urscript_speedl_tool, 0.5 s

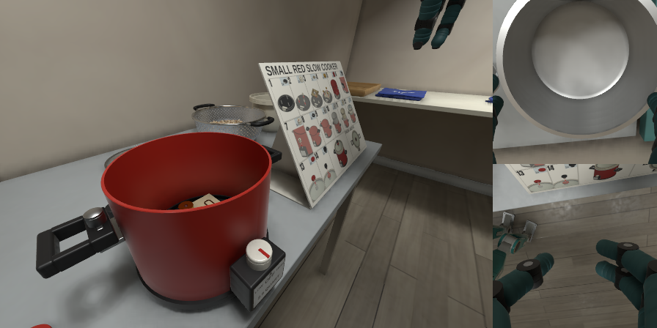R 265 -30 337, 1 100 0, 74 0 67, 40, tips 0 -29 146, 12 28 147, -12 28 147. L -674 117 19, 2 100 0, -80 1 -60, 126, tips 0 79 143, 12 -78 145, -12 -78 145. Base. Head -17 29. Camera 272, 0 48 88, 100 0 0

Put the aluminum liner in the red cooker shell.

speedl(in_tool([0.000, 0.000, 0.000, 0.00, 0.00, 0.00]), a=5) # right
rq_move(174) # right
set_thumb([0.000, 0.000, 0.000]) # right
set_index([0.000, 0.000, 0.000]) # right
set_middle([0.000, 0.000, 0.000]) # right
speedl(in_tool([0.008, 0.008, 0.017, 0.00, 0.00, 0.00]), a=5) # left
rq_move(0) # left
set_thumb([0.000, 0.000, 0.000]) # left
set_index([0.000, 0.000, 0.000]) # left
set_middle([0.000, 0.000, 0.000]) # left
set_base([0.000, 0.000, 0.000])
set_head([0.00, 0.00])
